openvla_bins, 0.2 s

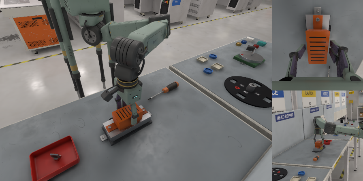R -32 84 526, -4 74 67, -55 -58 60, 74. Base. Camera 499, 4 -74 -67

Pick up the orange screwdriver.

129 116 119 128 120 122 107 128 128 128
